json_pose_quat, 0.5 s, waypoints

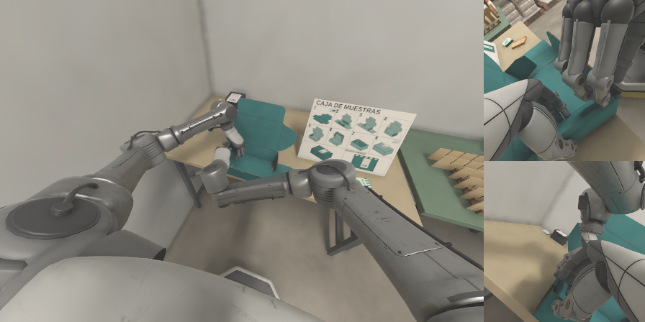R 551 277 872, 39 16 -91, 90 17 41, 35, tips 14 25 134, 24 76 135, 6 77 135, -11 77 131. L 644 271 829, -5 26 -97, 13 96 25, 37, tips 14 -24 134, 25 -76 135, 6 -79 135, -11 -73 131. Base. Camera 129 29 1439, 61 22 -76, 33 -94 0
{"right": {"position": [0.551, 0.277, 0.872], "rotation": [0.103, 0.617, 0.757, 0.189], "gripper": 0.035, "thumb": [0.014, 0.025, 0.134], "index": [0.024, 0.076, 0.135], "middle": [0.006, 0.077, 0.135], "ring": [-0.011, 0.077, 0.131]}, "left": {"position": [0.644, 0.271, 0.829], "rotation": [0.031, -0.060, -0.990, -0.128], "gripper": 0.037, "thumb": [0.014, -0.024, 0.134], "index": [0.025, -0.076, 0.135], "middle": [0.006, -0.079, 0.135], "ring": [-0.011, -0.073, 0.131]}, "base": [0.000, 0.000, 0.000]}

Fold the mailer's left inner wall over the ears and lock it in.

{"right": {"position": [0.553, 0.278, 0.860], "rotation": [0.127, 0.594, 0.756, 0.244], "gripper": 0.036}, "left": {"position": [0.643, 0.270, 0.835], "rotation": [0.016, -0.040, -0.997, -0.060], "gripper": 0.039, "thumb": [0.014, -0.023, 0.134], "index": [0.025, -0.078, 0.135], "middle": [0.006, -0.080, 0.135], "ring": [-0.011, -0.074, 0.131]}}
